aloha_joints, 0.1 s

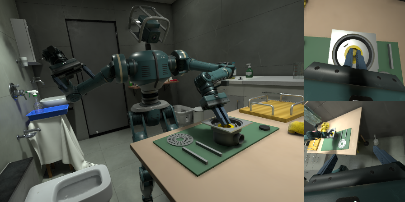R joints -25 61 67 118 -70 90 -4, 341 -415 304, 59 51 -62, 42 -86 -30, 110. L joints 73 32 -86 99 -142 75 74, 574 112 88, 62 2 -79, 1 -100 -1, 11. Torso joints 412. Base. Camera 1016 -328 322, -93 30 -20, 32 94 -10
[1.272, 0.558, -1.501, 1.732, -2.473, 1.307, 1.285, 0.10, -0.439, 1.068, 1.163, 2.067, -1.229, 1.570, -0.067, 1.00, 0.412, 0.000, 0.000, 0.000]

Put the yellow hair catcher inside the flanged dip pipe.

[1.269, 0.557, -1.502, 1.729, -2.475, 1.303, 1.285, 0.23, -0.439, 1.068, 1.162, 2.067, -1.229, 1.570, -0.067, 1.00, 0.412, 0.000, 0.000, 0.000]
